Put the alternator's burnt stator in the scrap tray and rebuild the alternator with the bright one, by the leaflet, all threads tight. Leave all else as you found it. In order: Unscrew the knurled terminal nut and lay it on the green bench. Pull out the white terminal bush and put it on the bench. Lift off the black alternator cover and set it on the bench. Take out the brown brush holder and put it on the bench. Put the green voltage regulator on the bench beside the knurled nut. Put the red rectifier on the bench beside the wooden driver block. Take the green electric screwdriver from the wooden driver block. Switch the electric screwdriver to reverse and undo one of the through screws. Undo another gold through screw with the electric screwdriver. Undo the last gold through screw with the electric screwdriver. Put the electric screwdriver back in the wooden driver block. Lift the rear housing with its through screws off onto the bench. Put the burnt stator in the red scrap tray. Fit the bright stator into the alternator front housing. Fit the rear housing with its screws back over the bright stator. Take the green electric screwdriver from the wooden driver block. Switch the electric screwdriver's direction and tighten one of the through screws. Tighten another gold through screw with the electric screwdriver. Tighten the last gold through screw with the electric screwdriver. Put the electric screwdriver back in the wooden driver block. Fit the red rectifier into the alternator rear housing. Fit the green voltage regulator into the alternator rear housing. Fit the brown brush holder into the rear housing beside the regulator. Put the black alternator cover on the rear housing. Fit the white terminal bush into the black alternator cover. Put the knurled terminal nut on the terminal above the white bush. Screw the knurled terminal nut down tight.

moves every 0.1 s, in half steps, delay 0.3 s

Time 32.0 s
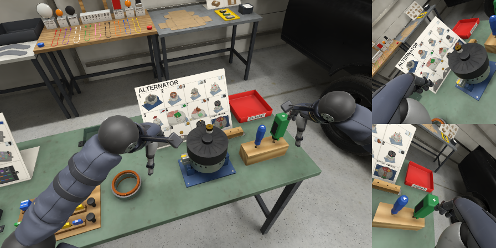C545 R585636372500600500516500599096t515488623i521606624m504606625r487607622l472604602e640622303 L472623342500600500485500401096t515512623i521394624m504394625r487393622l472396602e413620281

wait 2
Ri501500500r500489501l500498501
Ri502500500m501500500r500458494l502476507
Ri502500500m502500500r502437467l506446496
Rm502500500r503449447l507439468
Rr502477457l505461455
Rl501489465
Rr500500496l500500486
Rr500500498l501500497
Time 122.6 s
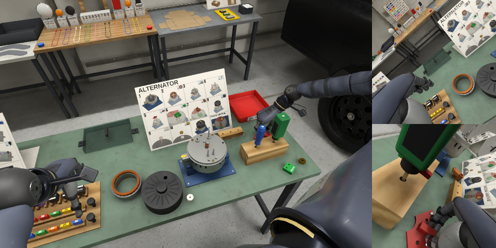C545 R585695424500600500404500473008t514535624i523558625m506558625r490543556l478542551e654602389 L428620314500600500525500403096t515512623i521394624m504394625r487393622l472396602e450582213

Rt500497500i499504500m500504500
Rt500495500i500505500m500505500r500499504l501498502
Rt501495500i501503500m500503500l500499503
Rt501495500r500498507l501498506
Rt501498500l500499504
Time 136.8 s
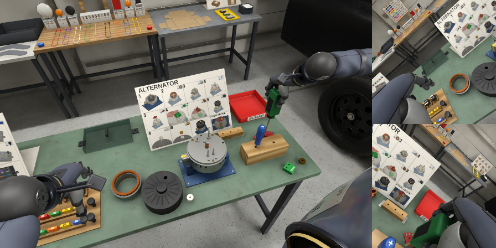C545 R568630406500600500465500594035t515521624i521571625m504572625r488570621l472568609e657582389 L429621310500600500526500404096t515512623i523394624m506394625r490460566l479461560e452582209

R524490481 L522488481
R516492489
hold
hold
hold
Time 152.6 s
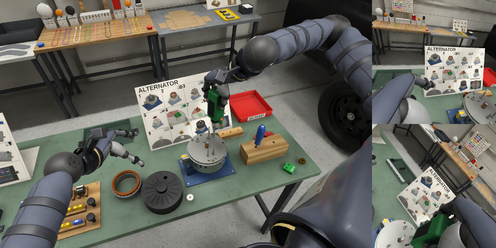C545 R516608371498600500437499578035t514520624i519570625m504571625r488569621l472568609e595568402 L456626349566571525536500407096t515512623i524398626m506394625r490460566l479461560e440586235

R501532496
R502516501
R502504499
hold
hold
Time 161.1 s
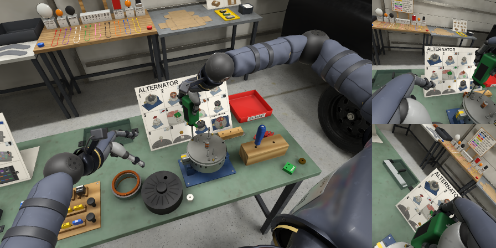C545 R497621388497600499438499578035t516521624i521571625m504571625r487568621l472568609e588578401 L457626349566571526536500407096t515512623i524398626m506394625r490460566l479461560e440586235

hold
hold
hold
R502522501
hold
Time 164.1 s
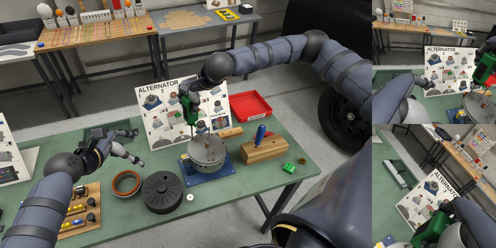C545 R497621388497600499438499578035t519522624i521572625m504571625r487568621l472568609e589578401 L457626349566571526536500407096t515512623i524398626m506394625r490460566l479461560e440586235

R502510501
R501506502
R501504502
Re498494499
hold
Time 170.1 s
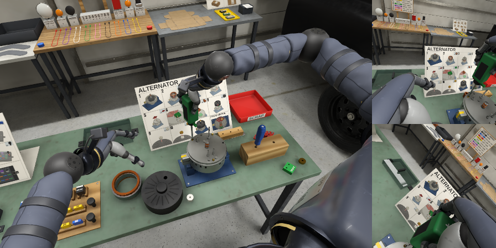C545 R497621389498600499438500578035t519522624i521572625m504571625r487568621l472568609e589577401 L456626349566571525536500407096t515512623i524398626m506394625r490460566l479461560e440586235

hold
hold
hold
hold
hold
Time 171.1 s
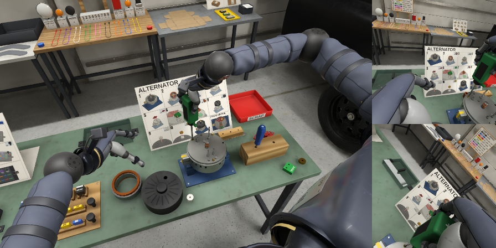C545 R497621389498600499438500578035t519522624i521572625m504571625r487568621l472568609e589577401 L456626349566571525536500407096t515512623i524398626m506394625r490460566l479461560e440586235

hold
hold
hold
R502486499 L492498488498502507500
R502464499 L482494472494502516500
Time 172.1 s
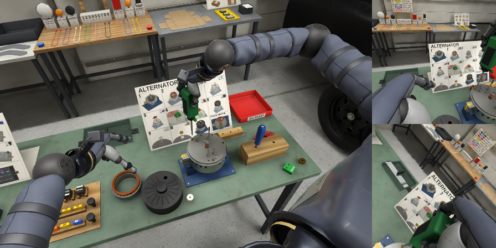C545 R497612389498600498438500578035t519522624i521572625m504571625r487568621l472568609e588574401 L451625342556580521535500406096t515512623i524398626m506394625r490460566l479461560e441584231

R501490502 L460492441489504534500
L460492441489504534500
L461490438489504532500
R501498498 L463490438489504532500
L464492440488504531500
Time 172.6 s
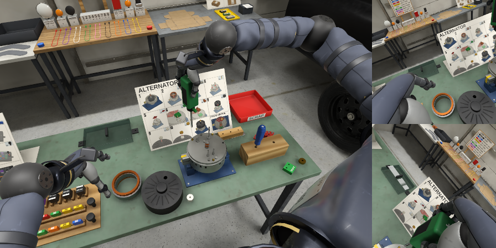C545 R497603389499600498438501578035t519522624i521572625m504571625r487568621l472568609e588567400 L437623323526596510531501405096t515512623i524398626m506394625r490460566l479461560e447582217

L470494454490504524500
L478496469494502516500
L489498484496502509500
hold
hold
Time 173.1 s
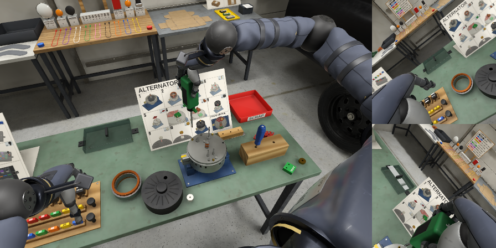C545 R497603388499600498438500578035t519522624i521572625m504571625r487568621l472568609e588568400 L427621309502600501528500404096t515512623i524398626m506394625r490460566l479461560e452581208

hold
hold
B496500495
B485500481
B473501469
R513492496 L512494497 B469501470
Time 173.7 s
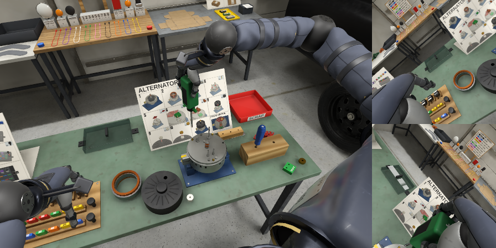C545 R497603389499600498438500578035t519522624i521572625m504571625r487568621l472568609e589568399 L427621309500600500527500404096t515512623i524398626m506394625r490460566l479461560e452581209

B476500482
L502498493
hold
hold
hold
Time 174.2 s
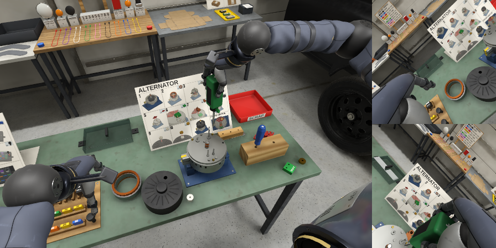C545 R520602385497600499447500585035t519522624i521572625m504571625r487568621l472568609e608568387 L440620313499600500516500401096t515512623i524398626m506394625r490460566l479461560e452581211

R508496500
Rt502540484r500495499
hold
hold
hold
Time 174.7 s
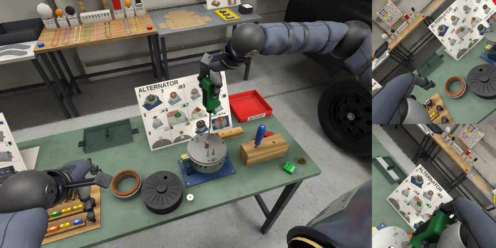C545 R515603386499600498446501584035t519522624i521572625m504571625r487568621l472568609e607568388 L437621314500600500517500401096t515512623i524398626m506394625r490460566l479461560e452581211

hold
R520498503
R545496504500502500500
R571498509501504502500
R587500514501506502500
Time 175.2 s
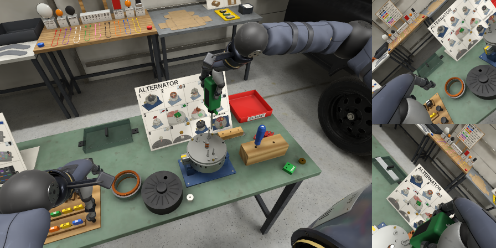C545 R515603386499600498446501584035t519522624i521572625m504571625r487568621l472568609e609568388 L437622314500600500517500401096t515512623i524398626m506394625r490460566l479461560e452581211

R597502518500506500500
R601502519499506498500e599508496
R603502518499506498500e603504489
R604500516500506500500e603508481
R604500516500506500500e605514474
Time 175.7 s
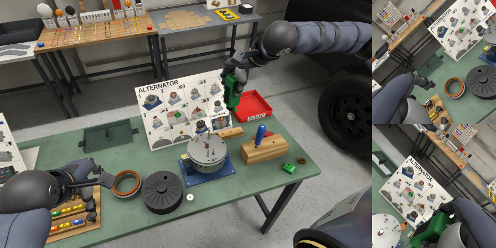C545 R537604389497600499450500587035t519522624i521572625m504571625r487568621l472568609e631570389 L438621314500600500517500401096t515512623i524398626m506394625r490460566l479461560e452581211

R603502516500506500500e605514466
R601504519500506500500e600512457
R601510519500506500500
R592530515500506500500
R576554511
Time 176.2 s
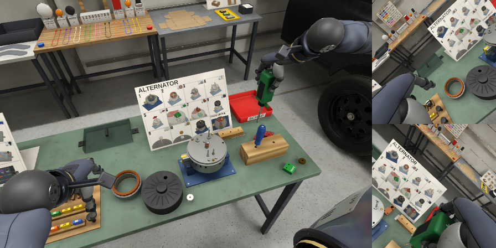C545 R565605394497600500455499589035t519522624i521572625m504571625r487567621l472568609e660574380 L438621313500600500517500401096t515512623i524398626m506394625r490460566l479461560e452581211

R548578507499504498500
R521594502
R504596501
R498586501
R500564500r501495499
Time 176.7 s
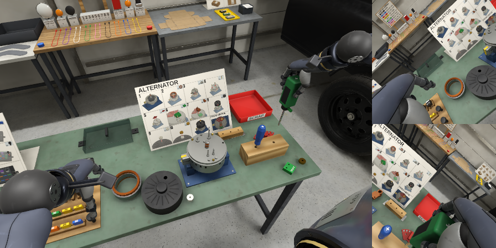C545 R585619397497600500459499591035t519522624i521572625m504571625r487567621l472568609e678581369 L438621313500600500517500401096t515512623i524398626m506394625r490460566l479461560e452581211

R501540498
R501518498
hold
hold
Rr501494498
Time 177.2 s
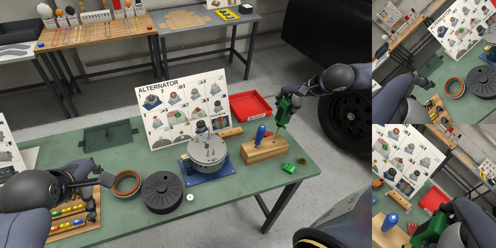C545 R585638397497600500459499591035t519522624i521572625m504571625r487567621l472568609e678585368 L438621314500600500517500401096t515512623i524398626m506394625r490460566l479461560e452581211

hold
hold
R502496499
hold
hold
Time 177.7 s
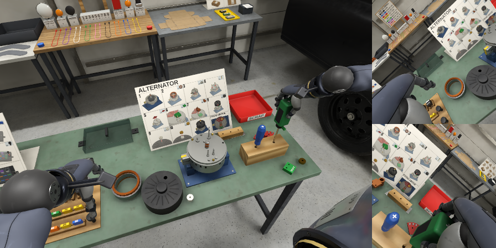C545 R585638397497600500459499591035t519522624i521572625m504571625r487567621l472568609e678586368 L438621314500600500517500401096t515512623i524398626m506394625r490460566l479461560e452581211

hold
R499506498502498499500
R501514498
R501520498502498499500
R499522498
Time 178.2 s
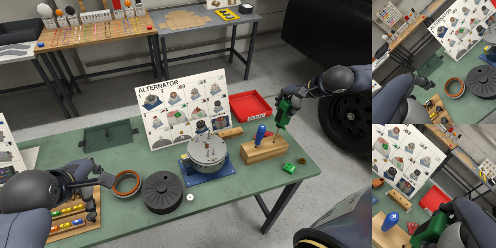C545 R585638397497600500459499591035t519522624i521572625m504571625r487567621l472568609e678586368 L438621313500600500517500401096t515512623i524398626m506394625r490460566l479461560e452581211

R499530498e497502503
R500540500e495504504
R500546500
R500548500
R500536500
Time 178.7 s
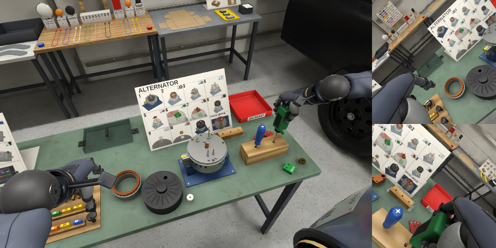C545 R585646397498600501458498591035t519522624i521572625m504571625r487567621l472568609e677587368 L438621313500600500517500401096t515512623i524398626m506394625r490460566l479461560e452581211

R500524500t500540484
R499512498
hold
hold
hold
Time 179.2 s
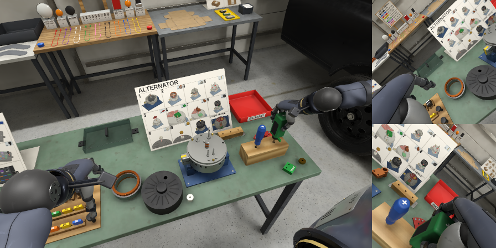C545 R585656397498600501458498591035t519522624i521572625m504571625r487567621l472568609e676590369 L438621313500600500517500401096t515512623i524398626m506394625r490460566l479461560e452581211

Rt499521495i500488498m500493498r501497499
Rt500499500i500499500m500499500r500499500
Rt500499500i500501500m500502500r500502500l500502500
R500500500t500498500i500503500m500503500r500503500l500503500
Rt500498500i500504500m500504500r500505500l500505500
Rt499493500i500508500m500507500r500511500l500512500
R502500499t498487500i500513500m500513500r500516500l500516500
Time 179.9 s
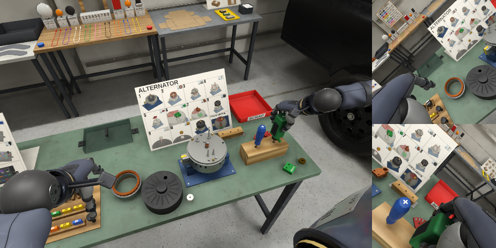C545 R585656397498600501458498591040t519518624i521574626m504573625r487569621l472569609e676590369 L438621313500600500517500401096t515512623i524398626m506394625r490460566l479461560e452581211

Rt497490500i500509500r500514500l501513500
hold
R500500500t498499500m500502500l501502500
Rl500502500
hold
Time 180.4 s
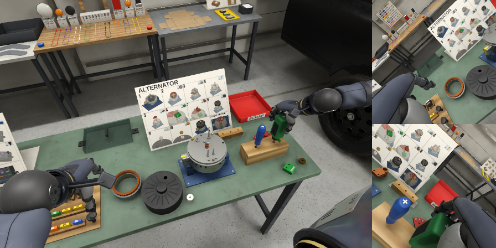C545 R585656397498600501458498591065t517506624i521587626m504587625r487587621l473587609e676590369 L438621313500600500517500401096t515512623i524398626m506394625r490460566l479461560e452581211

hold
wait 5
R500492500
R500480500
R500462500
R499444498
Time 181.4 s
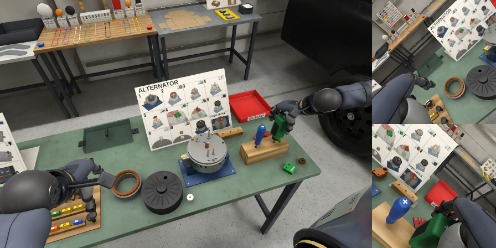C545 R585655397498600501458498591065t516506624i521587626m504587625r487587621l473588610e676590369 L438621313500600500517500401096t515512623i524398626m506394625r490460566l479461560e452581211

R500434500
R499434498
R502444499
R502458499
R500476500
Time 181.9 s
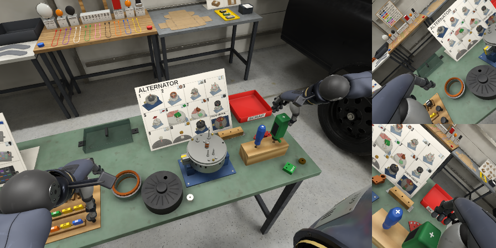C545 R585640397497600501458498591065t516506624i521587626m504587625r487587621l473588610e678586368 L438621313500600500517500401096t515512623i524398626m506394625r490460566l479461560e452581211

R500490500
hold
R500500500
hold
hold
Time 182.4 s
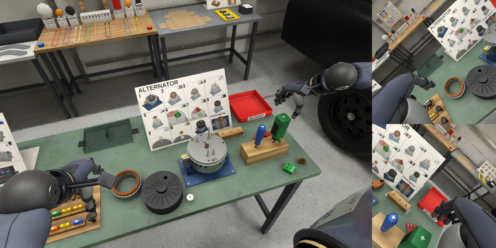C545 R586634397498600501458498591065t516506624i521587626m504587625r487587621l473588610e678585368 L438621313500600500517500401096t515512623i524398626m506394625r490460566l479461560e452581211

hold
Rt499498500i500503500m500501500r500499500
Rt499493501i501509501m501506501r500484496l501494501
Rt500486500i502512500m501513501r501464481l504468496
Rt500485499i502515498m502516500r502457458l507451474
Rt500489498m502513499r503471454l505461452
Rm501507499l501486456
Rr501499489l500500478
Rr500500498l500502494
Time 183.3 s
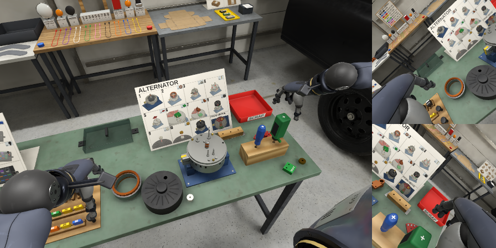C545 R585634397498600501458498591096t515491624i523602625m506602626r489544590l479543595e678585368 L438621313500600500517500401096t515512623i524398626m506394625r490460566l479461560e452581211

Rr500500496l500501497 B501500501
Rr500501496 B509500511
B521501526
R493502506r500500499 L495502506 B530501542
L490506507 B528502543
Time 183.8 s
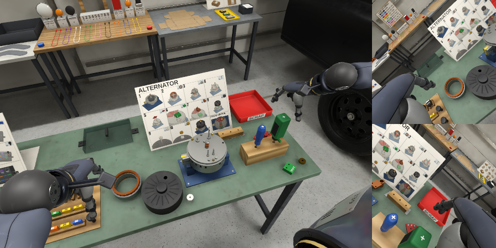C545 R585634397498600501458498591096t515488623i523605624m506606625r490540568l479539560e677585369 L438621313500600500517500401096t515512623i524398626m506394625r490460566l479461560e452581212

B517501530
L502498493
R516492485 L515490485
hold
hold
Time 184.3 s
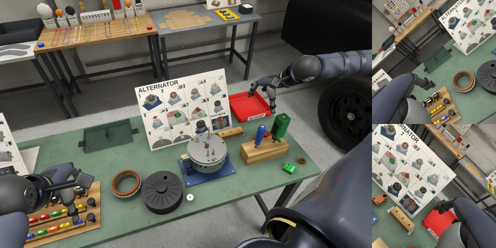C545 R563635409498600500449499586096t515488623i523606624m506606625r490540566l478539560e660585388 L425622310501600499527499404096t515512623i524398626m506394625r490460566l479461560e452581208

hold
hold
hold
hold
hold
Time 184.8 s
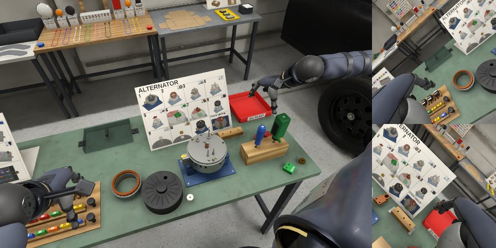C545 R565635407497600501449498586096t515488623i523605624m506606625r490540566l478539560e661585387 L427621309500600500527500404096t515512623i524398626m506394625r490460566l479461560e452581208

R492510494497504505500t500501501i500497501m500499500 L513506511t500499501i500499500m500502500
R476522488494508508500t500510501i500487501m500490500 L523518529t500490501i500508500m500510500
R460536478491514513500t500511501i500485501m500488500 L539530547t500488501i500509500m500512500
R451544468489518518500t500515501i500488500m500488500 L552536558t500486501i500509499m500512500
R448550463488520522500t500513500i500489500m500488500 L564540565i500509499m500512500
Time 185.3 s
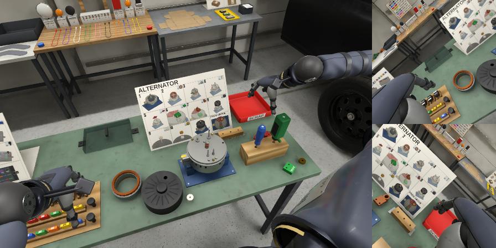C545 R564636406495600500451498587096t515489623i523604625m506605625r490540566l478539560e659586388 L429622310500600500527500404096t515512623i524398626m506395625r490460566l479461560e451581210

R447552461488522522500t500513500i500489500m500488500 L569542567i500511500m500512500
R445554462486522523500t500512500i500489500m500488500 L568542570t500497498i500512500m500512500
R443554462486522523500t500512500i500489500m500488500 L566544570500498500500t500491499i500510500m500511500
R445550462488522522500t500510500i500493500m500488500e446548514 L566546570t500489500i500505500m500505500e474516584
R450546464489520520500t500508500i500495500m500495500e448546509 L567544568t500494500i500501500m500501500e478516590
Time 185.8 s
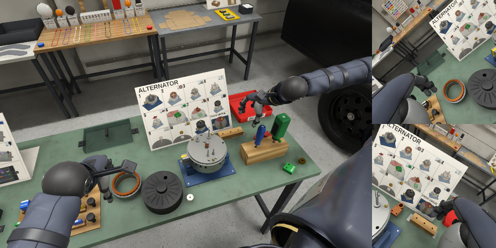C545 R551647397479597492466500594061t515508624i523583626m506587625r490540566l478539560e650593393 L443631325500600500527500404066t515496625i524414625m506414625r490460566l479461560e445583221

R463536473492516515500t500502500i500496500m500495500 L567540568t500488499i499508499m500507498r500500499l500500499
R476524482495510510500t500499500i500499500m500499500 L570542569t500498500i500502500m500502500r500500499l500499500
R489510491497504505500t501508498i500494499m500494498r500500499l501500499 L568544570t500495500i500503500m500503500
R497502497499502502500t500502500i500499500m500499500l501500500 L568544570t500501500i501497500m500498501r500500501l500500501
Rt501510498i500494499m500495499r500500499l500500499 L568542570e514536600
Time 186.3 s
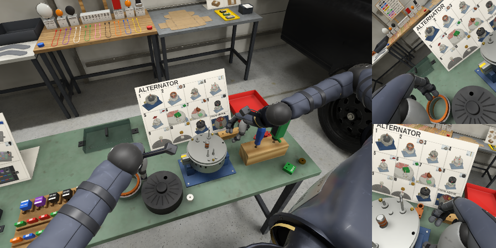C545 R536660387458590487484506598035t515522624i523571626m506572625r490540566l478539560e635607396 L463644346500600499528499404040t515482624i523427625m506426624r490460566l479461559e438590251

Rt500497501i500502500m500501501r500500501l500500501 L567542568i500498500e519530596
L564540563
L558536558502498501500
L544528544
R500500500r500500499 L529518529
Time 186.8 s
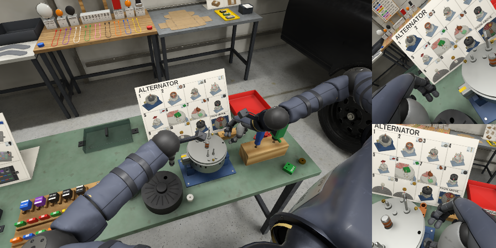C545 R535661387456589487485507599026t515527624i523568625m506568625r490540566l479539559e635608396 L482656365500600499528499404042t515482624i524425625m506425625r490460566l478461560e442599278

L512508513
hold
L499500498
hold
hold
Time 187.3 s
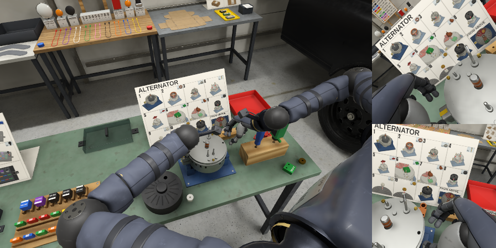C545 R535661387456589487485507599032t515523625i523570625m506570625r490540566l479539560e635608396 L490662373500600500529500404042t515482624i524425625m506425625r490460566l478461560e446604287

hold
hold
R500500500
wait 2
R500514500t500498500i500502500m500503500 L500514500
R500526500 L500526500498502499500
R499534498m500502500 L500534500
R499534498 L498534501e504510501
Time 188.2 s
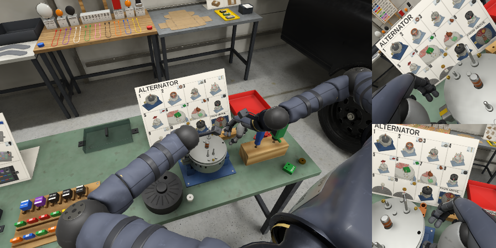C545 R535661387456589487485507599032t515523625i523570625m506570625r490540566l479539560e635608396 L490662373500600500529501404042t515482624i524425625m506425625r490460566l478461560e447605286

R501532498 L500532500
R502526499 L500524500
R500514500 L502516499
hold
hold
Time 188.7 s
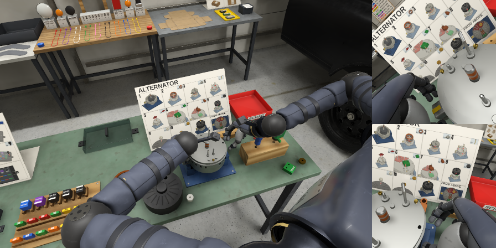C545 R535670387457589487485507599036t515521625i523572625m506572625r490540566l479539560e635612394 L490671373500600499528499404042t515482624i524425625m506425625r490460566l478461560e448608287

hold
R493500496 L502498499t500496500i500504500m500505500
R486500496 L504498501
R486500496 Lt500496500i500504500m500505500
R491498498 Lt500496500i500504500m500505500
